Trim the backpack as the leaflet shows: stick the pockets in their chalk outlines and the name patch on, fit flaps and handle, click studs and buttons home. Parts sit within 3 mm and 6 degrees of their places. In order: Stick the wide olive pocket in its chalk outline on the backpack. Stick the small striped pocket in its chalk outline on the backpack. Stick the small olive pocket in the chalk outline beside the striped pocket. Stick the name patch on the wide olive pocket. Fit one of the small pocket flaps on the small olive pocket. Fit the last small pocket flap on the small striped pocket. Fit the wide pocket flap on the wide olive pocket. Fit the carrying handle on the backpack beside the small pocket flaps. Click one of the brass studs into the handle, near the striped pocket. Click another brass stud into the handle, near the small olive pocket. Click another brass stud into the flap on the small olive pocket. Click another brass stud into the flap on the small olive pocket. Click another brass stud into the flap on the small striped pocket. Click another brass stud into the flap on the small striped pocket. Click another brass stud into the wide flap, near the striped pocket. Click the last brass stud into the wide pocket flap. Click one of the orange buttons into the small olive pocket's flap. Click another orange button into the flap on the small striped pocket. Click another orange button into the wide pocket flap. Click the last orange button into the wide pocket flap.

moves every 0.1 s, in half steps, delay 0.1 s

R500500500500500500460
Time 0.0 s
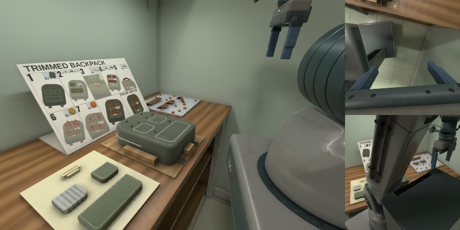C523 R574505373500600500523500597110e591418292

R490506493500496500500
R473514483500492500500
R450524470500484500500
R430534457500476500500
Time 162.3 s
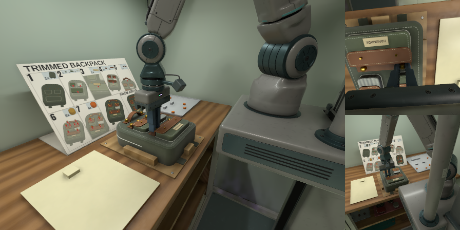C523 R483561360500600501450501414012e527425359

R500502500
hold
hold
R500500500
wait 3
R500500500500500500510
R500500500500500500507
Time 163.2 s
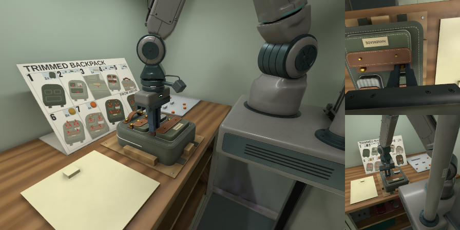C523 R483560360500600501450500414012e527425359

hold
hold
R500496500
R500486500
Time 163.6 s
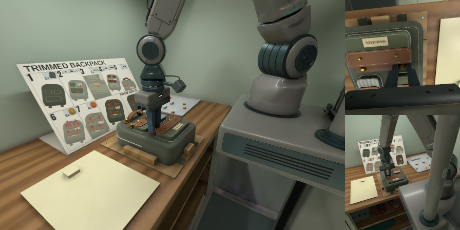C523 R483560360500600501450501414019e527425359

R500480500
hold
hold
R500500500500500500482
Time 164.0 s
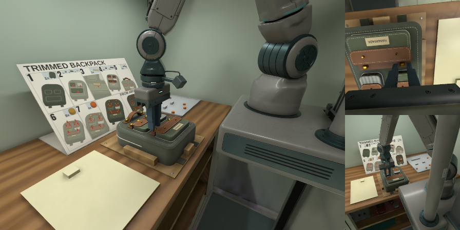C523 R483558359500600501450500414019e529424359

hold
hold
hold
hold
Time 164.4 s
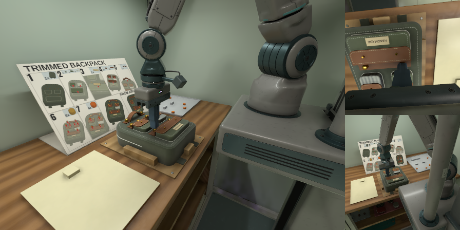C523 R483558359500600501450500414000e529424359

R500504500
R500510500
R500514500
R500516500
R500518500
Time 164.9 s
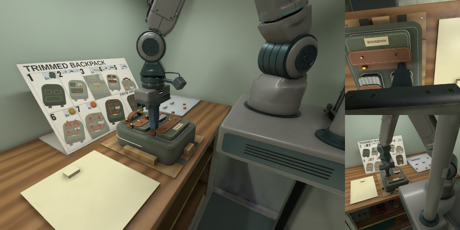C523 R483559359499600501450500414000e528424359

hold
hold
R502494501
R501472502500502500500
R505448512500518500500
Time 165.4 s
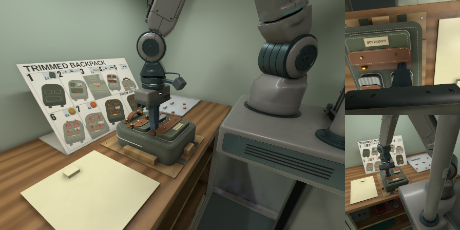C523 R483558359500600501450500414000e530423360

R509440526500536500500
R515458546500552500500
R520482565500562500500
R523498574500568500500e509494511
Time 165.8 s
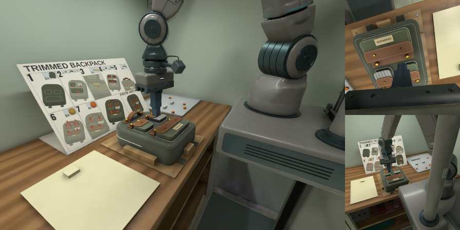C523 R486548366500600500427500431000e538418363

R523504574500568500526e501498509
R524506572500566500500
R525508575500566500500
R525508575500566500500
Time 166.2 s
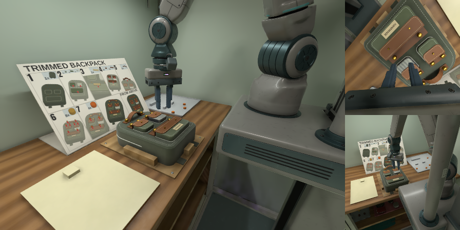C523 R491549382500600500403500474026e538418366

R526508573501566498500
R523508574501566498500
R523510574500566500500e483508516
R523512574500566500500
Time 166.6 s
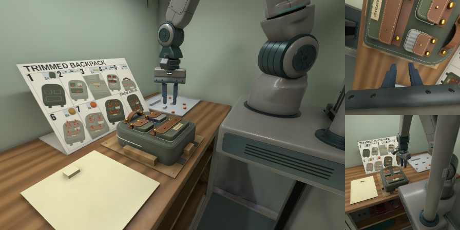C523 R496551398500600500403500523026e536419370

R524514572502566501500
R526516573502566501500
R526518573500566500500
R524520572500566500500
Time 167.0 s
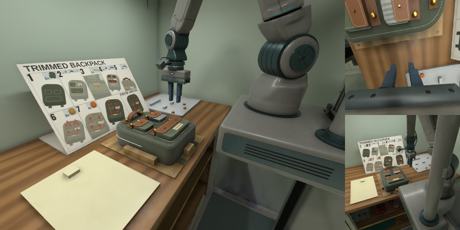C523 R502554413500600500425500566026e531422376

R522522572501566498500e463526526
R522522572501566498500e461528526
R523522570500566500500e463530533
R525522570502566501500
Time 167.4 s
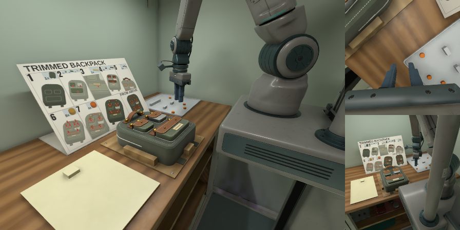C523 R506558428500600500465500594026e523427383

R525524570502566501500
R523524570500566500500
R525524570500566500500
R525526570500566500500e466544542
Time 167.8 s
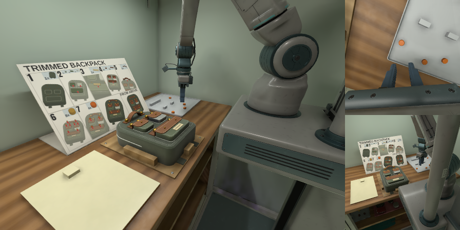C523 R512563443500600500513500599026e517435392

R522528565500562500500e467546540
R516530551500544500500e476540539
R511530533502522501500e486528533
R506520514
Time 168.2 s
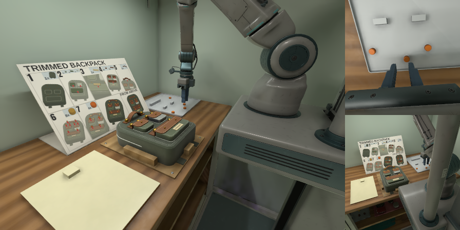C523 R516569455500600500549500587026e511443400

hold
hold
hold
R500510500
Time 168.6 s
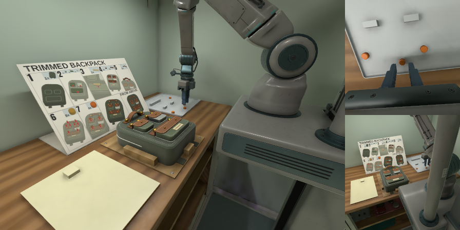C523 R516571456500600500550500587026e511444401

R500522500
R500528500
R498528499
R500522500
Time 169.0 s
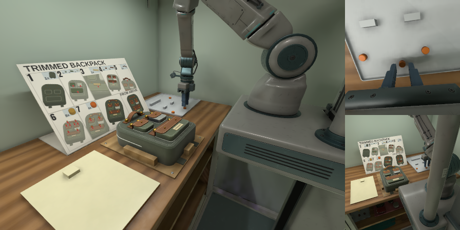C523 R516575456500600500550500587026e510446404

R500514500
R500506500
R500502500
hold
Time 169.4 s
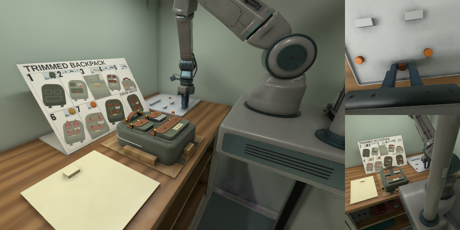C523 R516578456500600501550499587026e509448405

R500500500500500500481
hold
hold
hold
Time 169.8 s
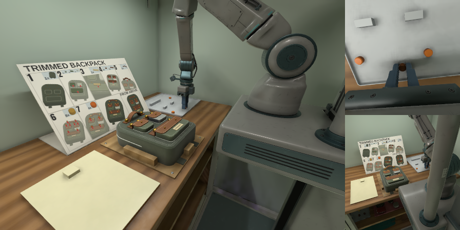C523 R516578456500600501550499587016e509448405

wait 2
R500482500
R499464498
R491448481
R479444458e507464435
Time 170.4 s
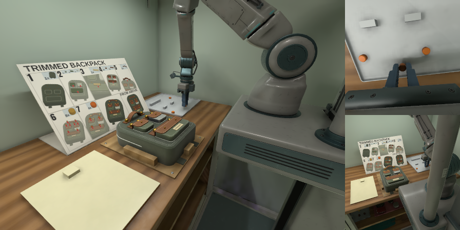C523 R515572454500600501550500587016e511443400

R466448433e507464416
R459458416e509466409
R455464407
R453464406
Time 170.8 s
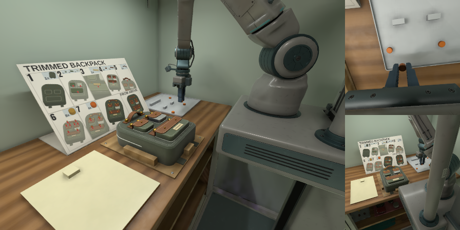C523 R507562438500600501550499587016e514435382

R453464406
R455466407e524478413
R454468404e524484415
R452472404e526486420
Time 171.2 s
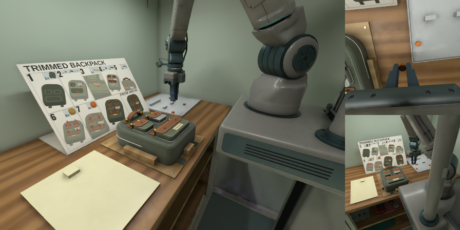C523 R497555418500600501550499587016e519430363

R452476404e529490427
R452480404e527496431
R453484402e524502434
R451488401e519506437
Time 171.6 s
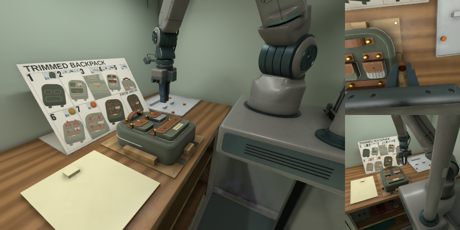C523 R487550398500600501550499587016e525429348

R451492401e516510440
R453494402e515514444
R453496406e514516448
R457498414e510518455
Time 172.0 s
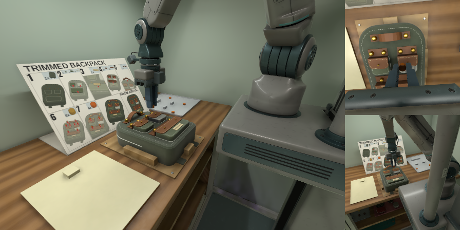C523 R477549377500600501550499587016e528432336

R467506436e502516467
R481512459e496514480
R491510483
hold
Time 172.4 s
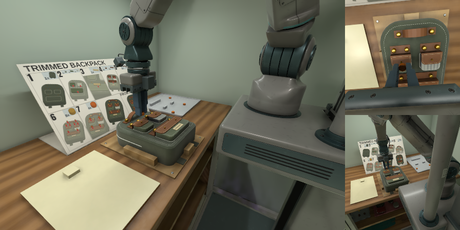C523 R472551368500600501550499587016e528435330

hold
R502500501
hold
hold
R500510500
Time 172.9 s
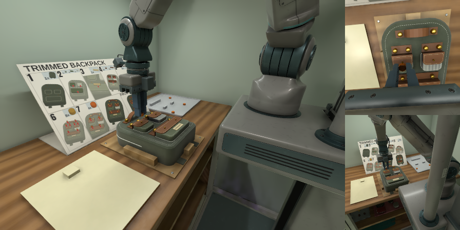C523 R472551367500600500550500587016e528435330

R502522501
R502526501
R500522500
R500516500
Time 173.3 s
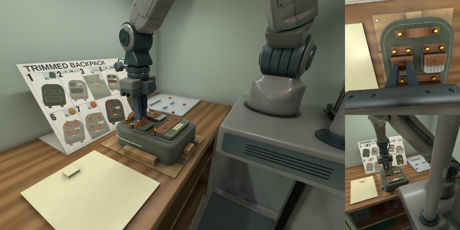C523 R472555368500600501550499587016e525437330

R500514500
R499512502
R499510502
hold
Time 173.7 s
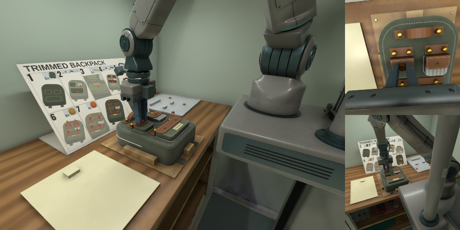C523 R472557367500600500550500587016e524438331

hold
R500500500
hold
hold
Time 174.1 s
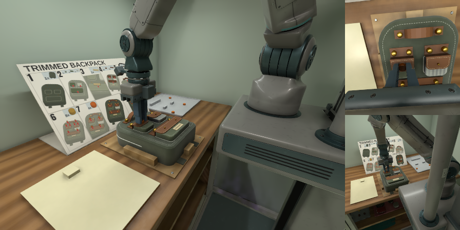C523 R472557367500600500550500587016e524437331

hold
R499502502500500500510
hold
R500500500
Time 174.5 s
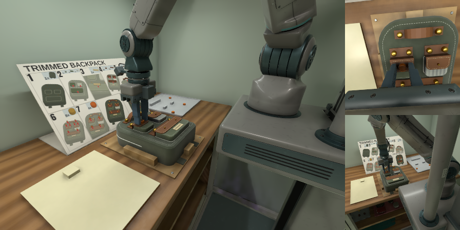C523 R472557368500600501550500587026e524438331

hold
R500490500
R500472500
R507462512
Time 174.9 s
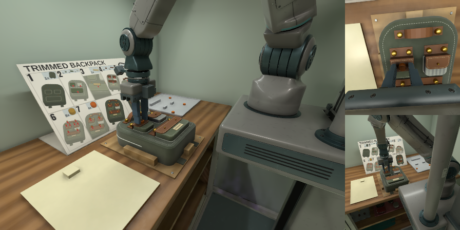C523 R472555368500600501550500587026e526436331

R520474544
R532492574
R538500593e485486548
R541500598e484488552
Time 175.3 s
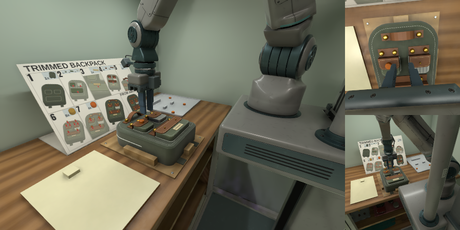C523 R478551381500600500550500587026e526432339

R542500601e482490557
R544500603e483492562
R544502603e483494564
R542504601e480498565
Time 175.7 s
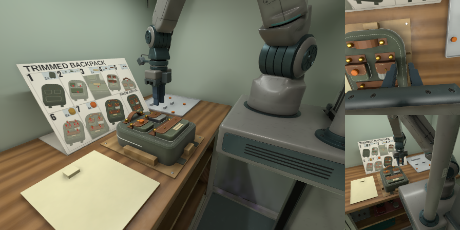C523 R487552402500600500550500587026e522430352

R542508601e478504566
R542514601e475508570
R543520599e473514575
R543524599e472518577
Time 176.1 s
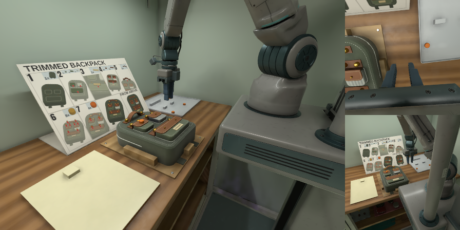C523 R496554423500600500550500587026e517431367

R541526598
R540526600
R541526598
R543526599e485532583
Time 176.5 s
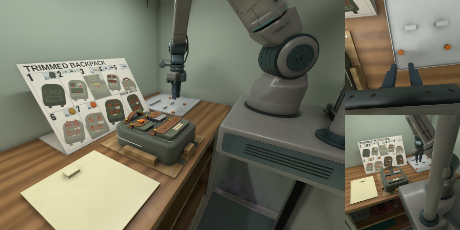C523 R505560444500600500550500587026e513436385

R543526599e487536582
R542526596e492538581
R539528591
R533530577
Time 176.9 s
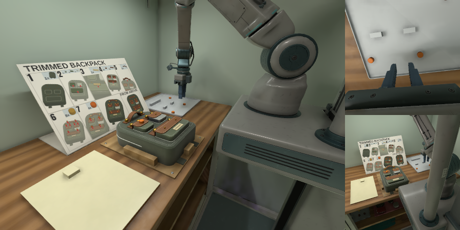C523 R514566464500600500550500587026e511444402

R522532553
R511526526
R503514509
hold
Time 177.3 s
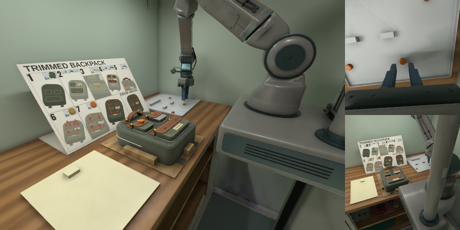C523 R517571471500600500550500587026e511449410

hold
R500510500
R500522500
R502530501
R502528501
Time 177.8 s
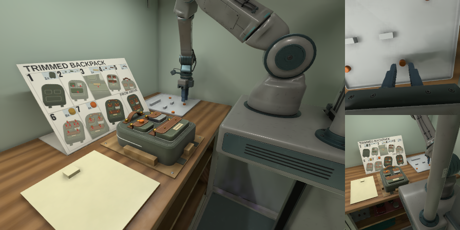C523 R517574472500600500550500587026e510451412

R500520500
R500514500
hold
hold
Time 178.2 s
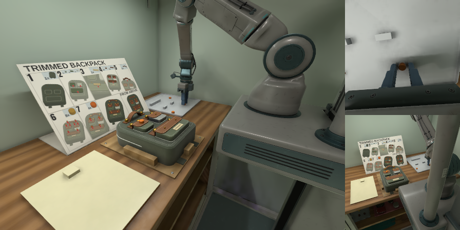C523 R517578472500600501550499587026e510453414

hold
R501500498500500500482
hold
hold
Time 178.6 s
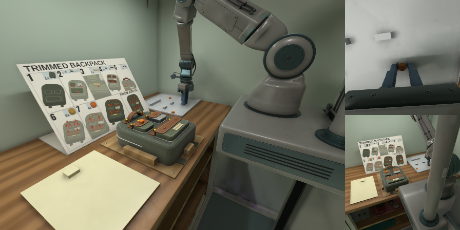C523 R517578471500600501550499587016e510453414

hold
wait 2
R500482500
R499464498e501482477
R491450481
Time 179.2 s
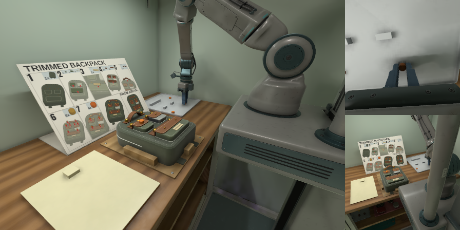C523 R517575471500600501550499587016e510451412

R483448459
R474454436
R469464417
R464470407e500464416
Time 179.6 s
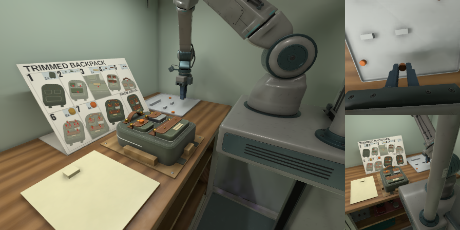C523 R512565459500600501550499587016e512442398

R464472405e504468413
R464472405
R464472405
R462472405
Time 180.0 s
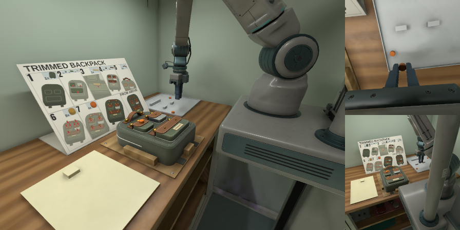C523 R504559439500600501550499587016e514435381

R462474405e519478418
R464474405
R464474405
R464476405
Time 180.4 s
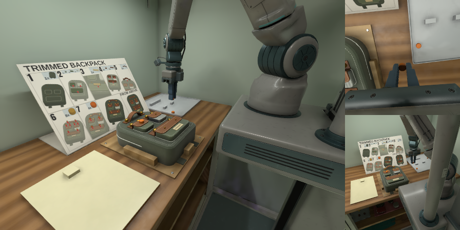C523 R496554419500600501550499587016e519430364

R462478405e528490429
R462482405e525496430
R462486405e526498435
R464490407
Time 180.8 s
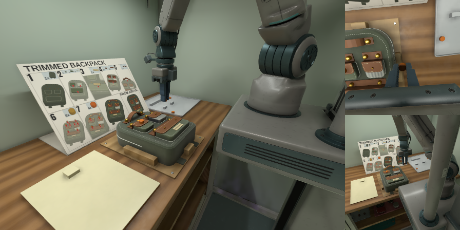C523 R488550399500600501550499587016e525428349

R467494417
R475504438
R486512462
R493510483
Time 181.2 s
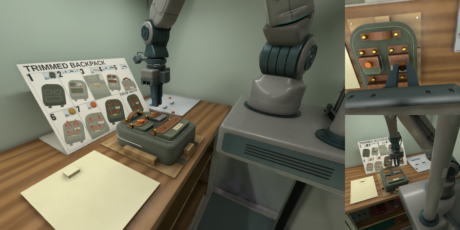C523 R483550385500600501550499587016e528429342

hold
hold
hold
R502516501
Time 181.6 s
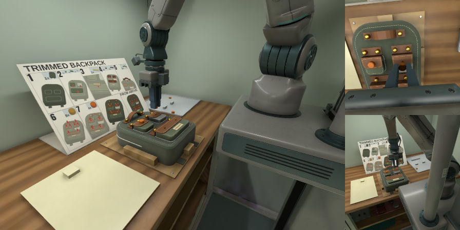C523 R482550385500600500550500587016e528429341

R502532501
R500534500
R499524502e484514499
R502516501e488510498
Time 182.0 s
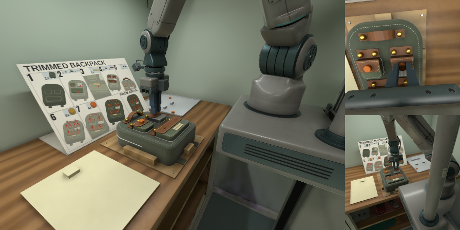C523 R482557385500600501550500587016e523432342

R502510501e492506500
R500508500
hold
hold
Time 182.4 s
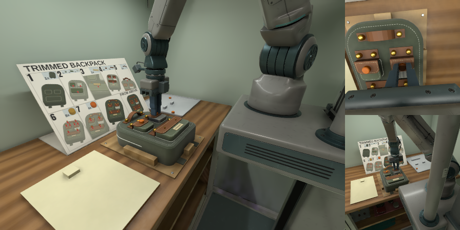C523 R482557385500600501550500587016e523433342

R500500500500500500500
hold
hold
hold
R500500500500500500510
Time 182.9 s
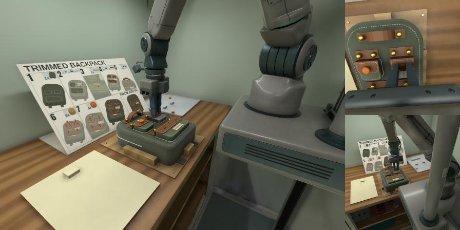C523 R482557385499600501550500587016e523433342

hold
hold
hold
R500492500
R500472500
